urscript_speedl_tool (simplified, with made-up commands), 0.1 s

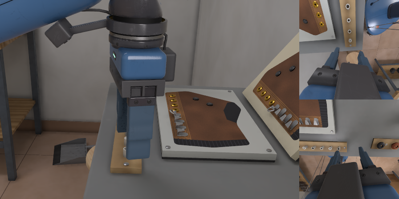R -11 215 394, 0 100 0, 24 0 -97, 60. L -22 208 748, 0 100 0, -97 0 24, 60. Base. Camera 266, 2 38 92, 100 -5 0

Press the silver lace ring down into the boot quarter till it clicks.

right: speedl(in_tool([0.102, -0.117, 0.022, 0.00, 0.00, 0.16]), a=5)
right: rq_move(202)
left: speedl(in_tool([0.000, 0.000, 0.000, 0.00, 0.00, 0.00]), a=5)
left: rq_move(91)
set_base([0.000, 0.000, 0.00])
